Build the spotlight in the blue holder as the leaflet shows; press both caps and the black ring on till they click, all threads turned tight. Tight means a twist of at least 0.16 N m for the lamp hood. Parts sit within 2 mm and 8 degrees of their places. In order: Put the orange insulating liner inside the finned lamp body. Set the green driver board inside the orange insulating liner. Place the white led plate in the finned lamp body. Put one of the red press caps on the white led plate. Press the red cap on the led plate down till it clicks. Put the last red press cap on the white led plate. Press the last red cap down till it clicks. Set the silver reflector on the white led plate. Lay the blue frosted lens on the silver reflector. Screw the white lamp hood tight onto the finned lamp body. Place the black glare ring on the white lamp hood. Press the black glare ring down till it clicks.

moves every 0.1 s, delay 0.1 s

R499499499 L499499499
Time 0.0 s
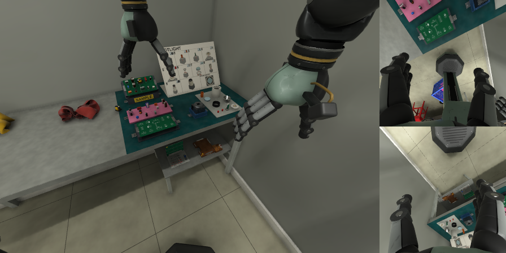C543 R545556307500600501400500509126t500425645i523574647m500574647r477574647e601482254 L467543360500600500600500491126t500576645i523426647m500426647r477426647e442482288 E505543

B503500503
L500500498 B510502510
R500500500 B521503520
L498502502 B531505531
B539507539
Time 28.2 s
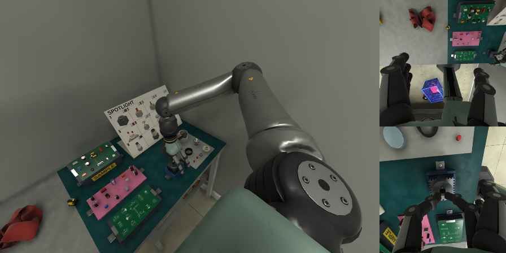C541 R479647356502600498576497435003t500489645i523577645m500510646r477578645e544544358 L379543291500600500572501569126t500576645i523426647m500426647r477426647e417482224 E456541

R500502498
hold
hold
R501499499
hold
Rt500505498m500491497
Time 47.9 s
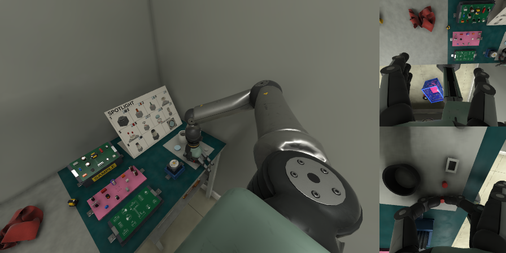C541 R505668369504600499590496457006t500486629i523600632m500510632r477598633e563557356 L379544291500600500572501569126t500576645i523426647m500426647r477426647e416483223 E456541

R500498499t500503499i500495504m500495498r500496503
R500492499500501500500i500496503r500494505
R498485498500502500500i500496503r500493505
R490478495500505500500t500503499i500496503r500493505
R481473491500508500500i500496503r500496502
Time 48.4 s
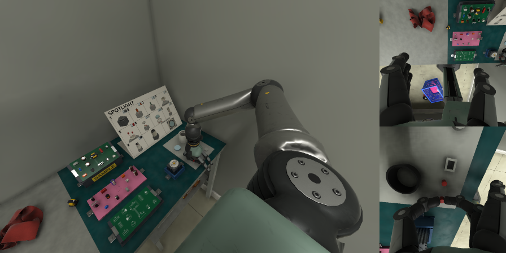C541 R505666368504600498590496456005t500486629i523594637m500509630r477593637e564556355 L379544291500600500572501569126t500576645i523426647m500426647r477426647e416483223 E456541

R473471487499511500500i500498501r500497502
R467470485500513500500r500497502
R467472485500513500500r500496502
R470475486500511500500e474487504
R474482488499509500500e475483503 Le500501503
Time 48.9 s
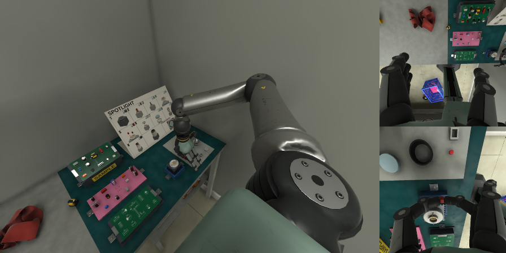C541 R491651363503600497579496439005t500486629i523587641m500509631r477587641e556551357 L379544291500600500572501569126t500576645i523426647m500426647r477426647e416483223 E456541

R480492490500506500500r500497501e480489503
R488502494500504501500e485498501
R496509496
R500508499
R500505499500500500500
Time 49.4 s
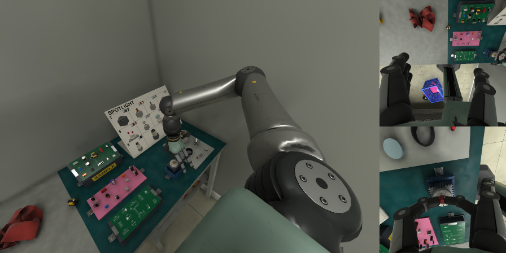C541 R482648359502600497572496431005t500486629i523586642m500509631r477582643e548547358 L379544291500600500572500569126t500576645i523426647m500426647r477426647e417482224 E456541

hold
hold
hold
hold
hold
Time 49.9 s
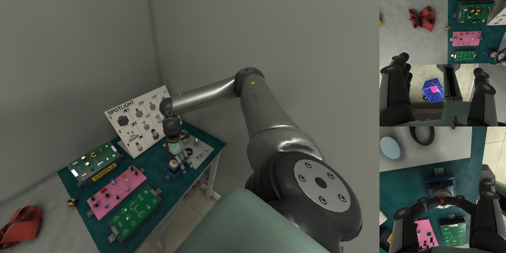C541 R482649359502600496572496431005t500486629i523586642m500509631r477582643e547548358 L379544291500600500572501569126t500576645i523426647m500426647r477426647e417482223 E456541

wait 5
R500500499
R500501499501500500500
R500501498
R500501498
R500501498
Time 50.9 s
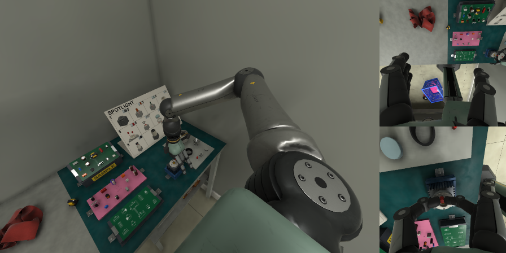C541 R482650359502600497572497431005t500486629i523586642m500509631r477582643e547548358 L379544291500600500572501569126t500576645i523426647m500426647r477426647e417482223 E456541

R500501499
hold
hold
hold
Rt500502499i500503498m500497498
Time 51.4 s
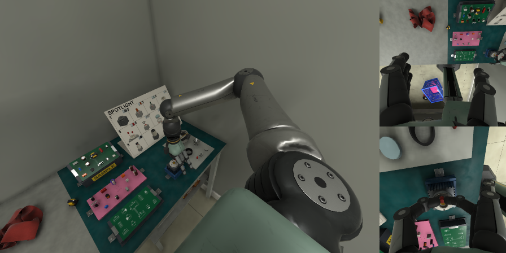C541 R482651359502600497572497431005t500486629i523586642m500509631r477582643e547548358 L379544291500600500572501569126t500576645i523426647m500426647r477426647e417482223 E456541

Rt500501500i500501500m500499500
Rt500499500m500501500
hold
Rt500498500m500501500
Rt500498500i500499501m500501500
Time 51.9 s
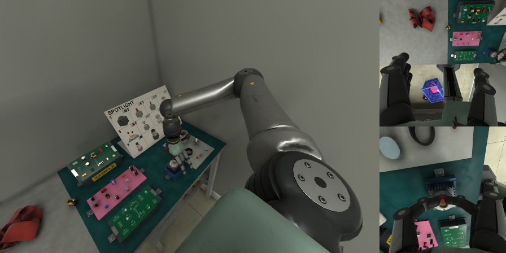C541 R482651359502600497572497431007t500486629i523586642m500511631r477582643e547548359 L379544291500600500572501569126t500576645i523426647m500426647r477426647e417482223 E456541

Rt500495500i500501499m500506500r500503499
Ri500502499m500505500
Rt500497500i500507495r500510494
Rt500499500i500509494r500513491
Rt500501500i500513491r500513491
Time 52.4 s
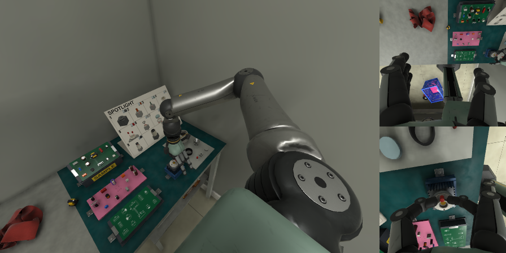C541 R482651359502600497572497431017t500481629i523586642m500515631r477586641e547548358 L379544291500600500572501569126t500576645i523426647m500426647r477426647e417482223 E456541

Ri500509493r500510493
R500497498i500505496r500507495
R500494498i500504497r500505496
R500493499i500504496
R500494499
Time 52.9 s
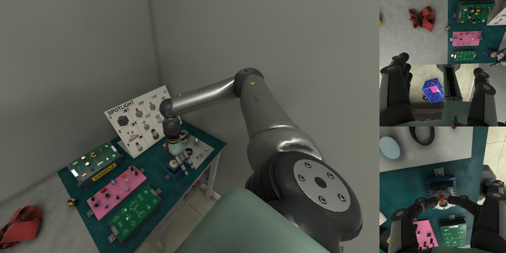C541 R482650359502600497572497431016t500482629i523595636m500516631r477602630e547548358 L379544291500600500572501569126t500576645i523426647m500426647r477426647e417482223 E456541

R500495499i500504497r500501499
hold
Ri500504497
Ri500504497
Ri500504496
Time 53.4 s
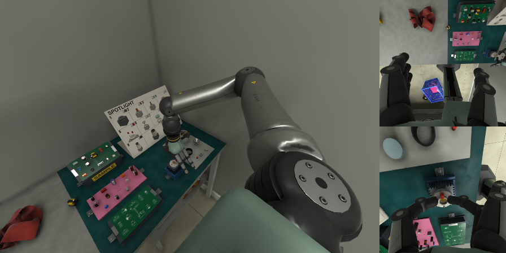C541 R482648359502600497572497431016t500482629i523598633m500516631r477601630e547547358 L379544291500600500572501569126t500576645i523426647m500426647r477426647e417482223 E456541

Rt500503500m500496499
Rt500505500i500503497m500494499
hold
Rt500504500m500495500
Rt500504500m500495500
Rm500495500
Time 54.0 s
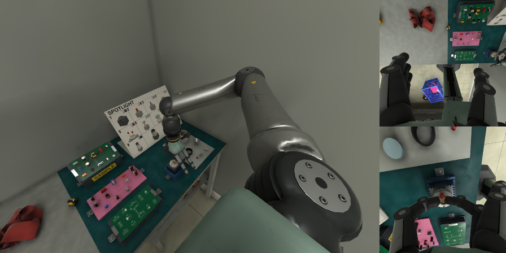C541 R482648359502600497572497431006t500486629i523599633m500510630r477601630e547547358 L379544291500600500572501569126t500576645i523426647m500426647r477426647e417482223 E456541

Rt500504500m500495500
R501501498t500504500
R501504498t500504500
R500506498t500505500
R500506499t500501499i500503497m500496498r500500499
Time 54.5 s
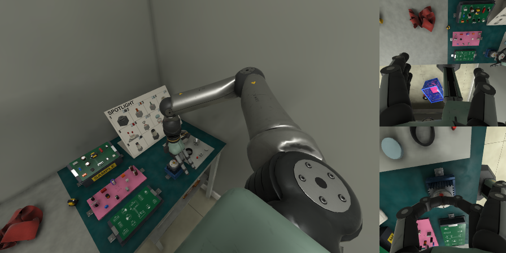C541 R482649359502600497572497431000t500491629i523599633m500506631r477601630e547548358 L379544291500600500572501569126t500576645i523426647m500426647r477426647e417482223 E456541

R501508498t500502498i500500499m500494497r500497502
R501509498i500497502r500495504
R501509498i500496503r500495504
R501509498i500497502r500497502
Rr500499501
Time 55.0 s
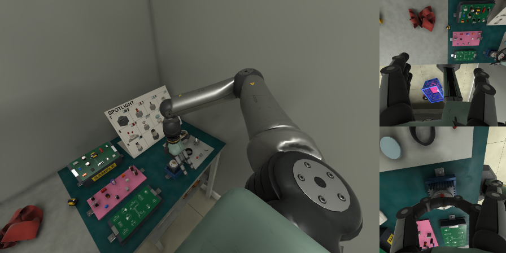C541 R481650359502600498572497431000t500492626i523593637m500505628r477594637e547549359 L379544291500600500572500569126t500576645i523426647m500426647r477426647e417483224 E456541

Ri500501499
hold
Ri500503498r500501499
R500498499t500501501i500504497m500495500
R501494499t500496502i500507495m500501501r500504497
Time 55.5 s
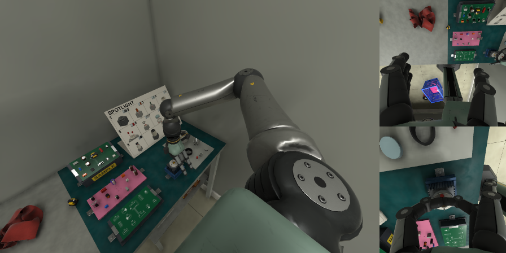C541 R481650359501600498572497431000t500492626i523588641m500506628r477592638e547549359 L379544291500600500572500569126t500576645i523426647m500426647r477426647e417483225 E456541

R506492502500504500500t500492502i500513490m500510501r500508494
R518492508500510500500t500490502i500513490m500513501r500509493
R530497514500516499500t500492501
R538507520499522499500i500504496r500505496
R540514522499524499500i500503497r500503497
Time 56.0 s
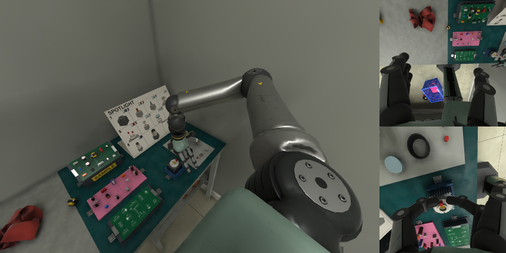C541 R489648363502600497562496421014t500483629i523600632m500515630r477600632e555548357 L379543290500600500572501569126t500576645i523426647m500426647r477426647e417482223 E456541

R540515523500525499500i500502498
R534515519500521499500r500502498
R527515514500516499500r500504497
R518515509500511499500e504502498
R509514503500507500500r500502498e500502501
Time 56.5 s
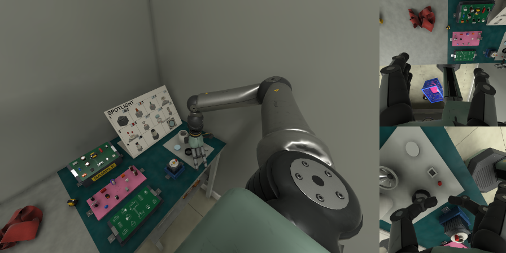C541 R508657373502600494526494404019t500481629i523602629m500518631r477600631e568554353 L379544291500600500572501569126t500576645i523426647m500426647r477426647e417482223 E456541

R502512500
R501508499501501500500
R500503499
hold
R500499498500500500500
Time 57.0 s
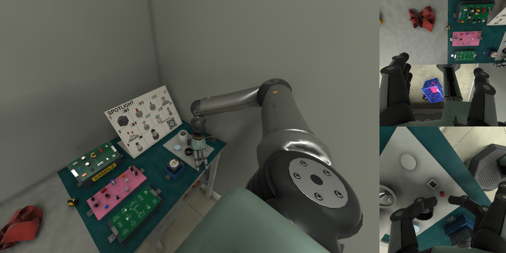C541 R510663375501600495519494402020t500480629i523603629m500518631r477603629e569555353 L379544291500600500572501569126t500576645i523426647m500426647r477426647e417482223 E456541

hold
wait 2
R500500499
R500502499
R499504499
R499505498
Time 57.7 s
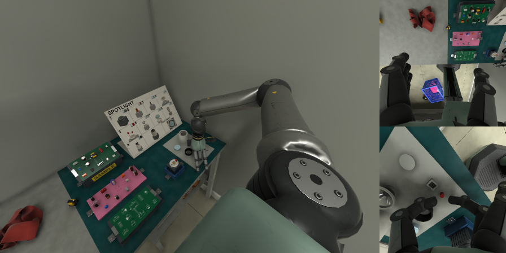C541 R510663375501600494519494402020t500480629i523603629m500518631r477603629e568555354 L379544291500600500572501569126t500576645i523426647m500426647r477426647e417482223 E456541

R499504498
R500504499
R500504499
R500504498
R500503499
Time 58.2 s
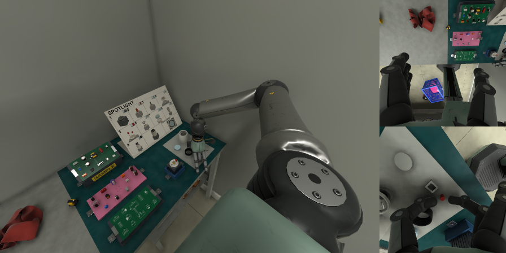C541 R510666375501600494519494402020t500480629i523603629m500518631r477603629e567556354 L379544291500600500572501569126t500576645i523426647m500426647r477426647e417482223 E456541

R500502499
R500502499
R500502499
R501502498
R501498498
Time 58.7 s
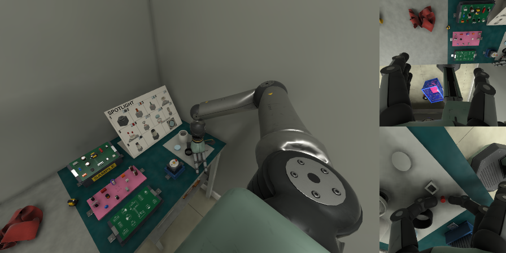C541 R510668375501600495519495402019t500481628i523603629m500518631r477603629e567557354 L379544291500600500572501569126t500576645i523426647m500426647r477426647e417482223 E456541

R501498498
hold
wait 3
Rt500503500m500497500
Rt500505500m500495500
Rm500495500
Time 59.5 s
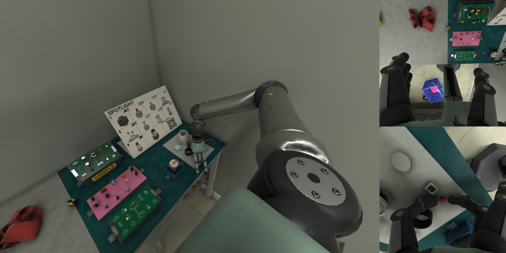C541 R510668375501600495519494402017t500482629i523603629m500517631r477603629e567557354 L379544291500600500572501569126t500576645i523426647m500426647r477426647e417482223 E456541

Rt500504500m500495500
Rt500503500m500495500
Rt500503500m500495500
Rt500503500m500495500
Rt500500499i500499501m500498498r500499501
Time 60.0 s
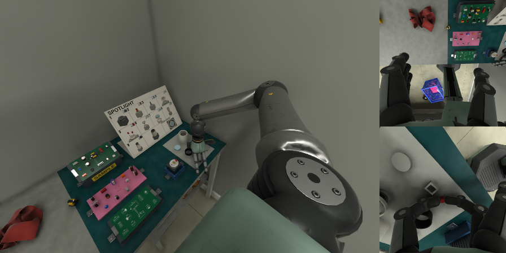C541 R510668375501600494519494402006t500486629i523603629m500510631r477603629e567557354 L379544291500600500572501569126t500576645i523426647m500426647r477426647e417482223 E456541

Rt500501498i500494505m500495496r500494505
hold
R500495498t500504498i500494505m500495497r500494505
R499488497501498500500i500494505m500495499r500494505
R493480494501494500500i500494505r500494505
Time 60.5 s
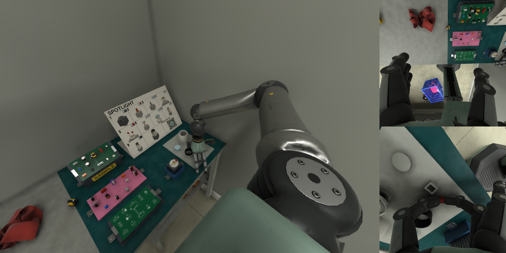C541 R510667374501600495520494402005t500486628i523597634m500509630r477597634e567557354 L379544291500600500572501569126t500576645i523426647m500426647r477426647e417482223 E456541

R482475488500489500500t500503499i500493505m500495498r500493505
R473474481500485500500i500496503r500496503
R466474476500480500500
R464474474500476500500
R463473474500475500500e468486507
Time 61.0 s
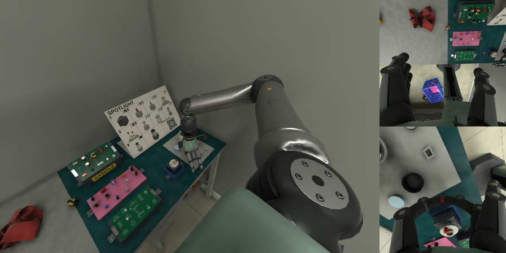C541 R499655367502600496542495409005t500487628i523591639m500509631r477591639e562552356 L379544291500600500572501569126t500576645i523426647m500426647r477426647e417482223 E456541

R464474474500475501500e466483505
R466476475500478501500e464477503
R470483478500482500500e466480502
R477497483500486500500
R486510488500491500500
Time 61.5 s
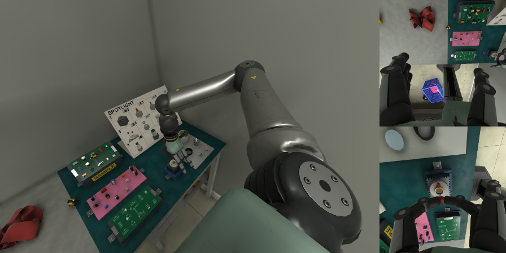C541 R479643354503600498577496437005t500487628i523590639m500509631r477591639e545542358 L379543291500600500572501569126t500576645i523426647m500426647r477426647e417482224 E456541

R494513495500495501500
R499512498
R501508499
R500504499500500500500
hold
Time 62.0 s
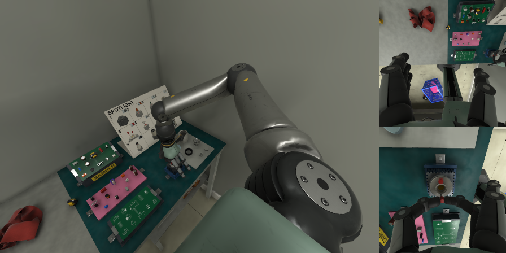C541 R477649352503600498581496442005t500487628i523590639m500509631r477590639e540545358 L379543291500600500572501569126t500576645i523426647m500426647r477426647e417482223 E456541

hold
hold
hold
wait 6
R500500499
R500501499
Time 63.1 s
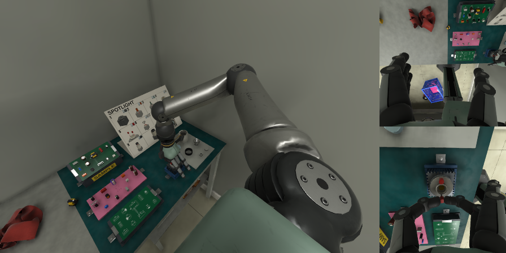C541 R477649352503600498581496442005t500487628i523590639m500509631r477590639e540545359 L379543291500600500572501569126t500576645i523426647m500426647r477426647e417482224 E456541

R500502499
R500502499
R500502498
hold
R500500499
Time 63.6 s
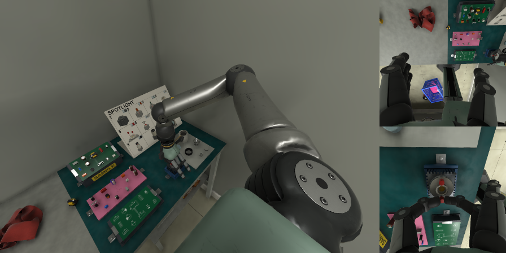C541 R476650352503600498581496442005t500487628i523590639m500509631r477590639e540546359 L379543291500600500572501569126t500576645i523426647m500426647r477426647e417482224 E456541

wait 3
Rt500501499m500497498
Rt500501500m500499500
Rt500499500m500501500
hold
Rt500498500m500501500
Rm500501500
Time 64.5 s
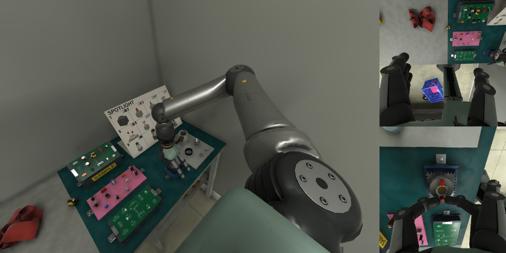C541 R476650352503600498581496442007t500486629i523590639m500511631r477590639e540546359 L379543291500600500572501569126t500576645i523426647m500426647r477426647e417482224 E456541

Rt500495500m500505500
Ri500506496m500506499r500506496
Rt500497500m500505499
Rt500499500
Ri500504497m500501500r500504497
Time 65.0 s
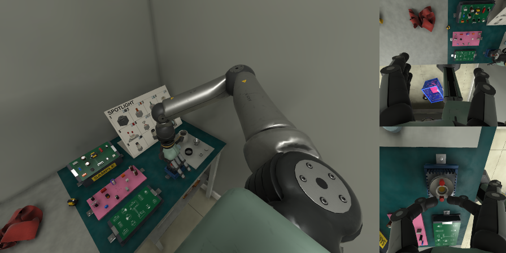C541 R476650352503600498581496442017t500481629i523593637m500516631r477593637e540546359 L379543291500600500572501569126t500576645i523426647m500426647r477426647e417482224 E456541

Ri500504497r500504497
R500497499499500499500i500504497r500504497
R500494499i500504496r500504496
R500493499i500504496r500504496
R500494498
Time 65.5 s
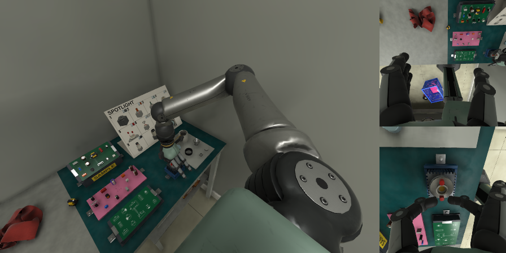C541 R476649352504600497581495442018t500481629i523597634m500517630r477597634e539545359 L379543291500600500572501569126t500576645i523426647m500426647r477426647e417482224 E456541

R500495498i500506495r500506495
hold
hold
hold
hold
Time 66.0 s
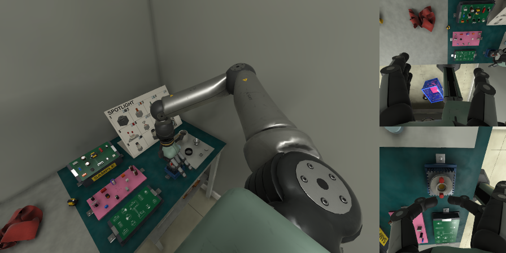C541 R476648352504600497581495442018t500481629i523602630m500517630r477602630e540545359 L379543291500600500572501569126t500576645i523426647m500426647r477426647e417482224 E456541

Rt500501500m500499500
Rt500505500m500495500
hold
Rm500495500
Rt500504500m500495500
Rm500495500
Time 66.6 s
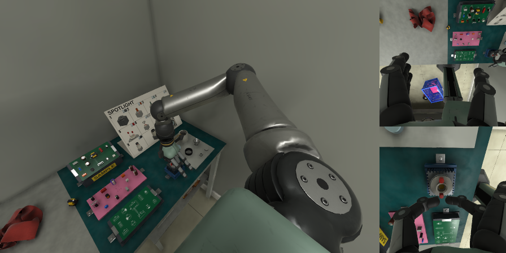C541 R476648352504600497581495442009t500486629i523603629m500512630r477603629e540545359 L379543291500600500572501569126t500576645i523426647m500426647r477426647e417482224 E456541

Rt500503500m500495500
Rt500504500m500495500
R500500499t500504500m500496500
R500503499t500504500m500497500
R501506499t500504500
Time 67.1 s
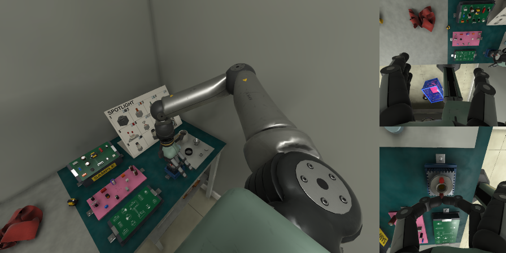C541 R476648352504600497581495442000t500490629i523603629m500506631r477603629e540545359 L379543291500600500572501569126t500576645i523426647m500426647r477426647e417482224 E456541

R501506498t500501499m500497499
R501507498t500501498i500497502m500495497r500497502
R501508498t500502499i500494505m500494497r500494505
R501509498t500502499i500493505r500493505
R501510498i500494505r500494505
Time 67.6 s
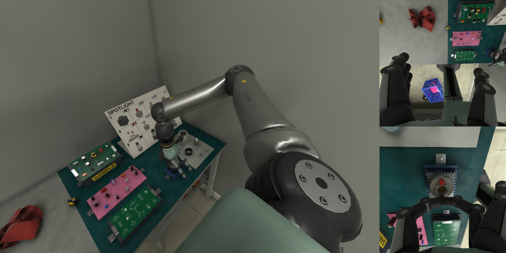C541 R476650353504600497581495442000t500491627i523599632m500505629r477599632e539546359 L379543291500600500572500569126t500576645i523426647m500426647r477426647e417482224 E456541

R501511498i500494505r500494505
Rt500502501i500493505r500493505
R502510498
hold
Ri500496502r500496502
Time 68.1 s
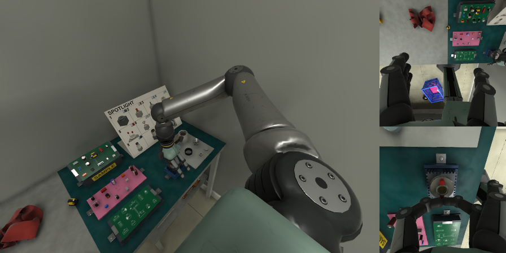C541 R476650353503600497581496442000t500491626i523589639m500506628r477589639e539546360 L379543291500600500572500569126t500576645i523426647m500426647r477426647e417483225 E456541

R500500500500500500500i500496502r500496502
R501498499t500499502i500501500m500498501r500501500
R501497498t500494502i500510494m500506501r500510494
R501494498t500490501i500513491m500512501r500513491
R500490498t500490501i500509493m500512501r500509493
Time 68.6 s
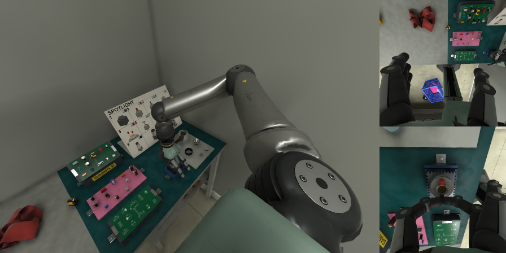C541 R477649352503600497581495442001t500489628i523592638m500507629r477592638e540546358 L379543291500600499572501569126t500576645i523426647m500426647r477426647e417482224 E456541

R500491498i500506495r500506495
Ri500505495r500505495
hold
hold
hold
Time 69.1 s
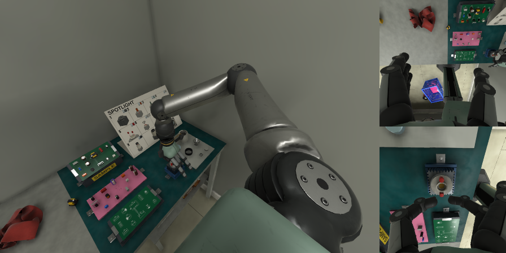C541 R476647352503600497581496442019t500481628i523601630m500518630r477601630e540545359 L379543291500600500572501569126t500576645i523426647m500426647r477426647e417482224 E456541

hold
Rt500498503i500500501m500502502r500500501
Rt500488511i500493506m500512510r500493506
Rt500470518i500483512m500532517r500483512
Rt500456516i500475516m500548515r500475516
Rt500455508i500478513m500544507r500478513
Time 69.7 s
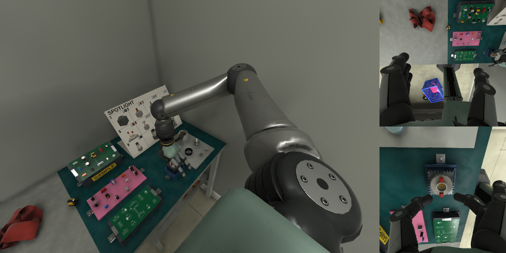C541 R476647352503600497581496442054t500465642i523593637m500537644r477593637e540545359 L379543291500600500572501569126t500576645i523426647m500426647r477426647e417482224 E456541

hold
Rt500482496m500512497
Rt500493497
Rm500502499
R501496499t500501500i500496500m500498500r500496500
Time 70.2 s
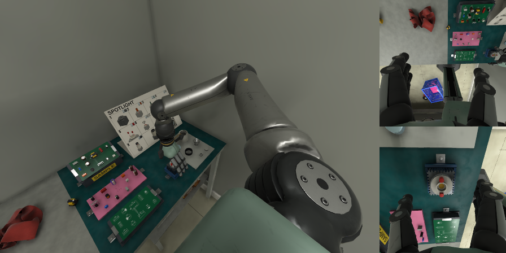C541 R476647352503600497581496442126t500426645i523575647m500573647r477575647e540545359 L379543291500600500572501569126t500576645i523426647m500426647r477426647e417482224 E456541

R501489499t500505500i500492500m500494500r500492500
R503483504t500509500i500490500m500490500r500490500
R508480513500501500500t500511500i500490500m500489500r500490500
R516484523500502500500t500510499i500490499m500489499r500490499
R523495532500503500500t500508499i500490499m500490499r500490499
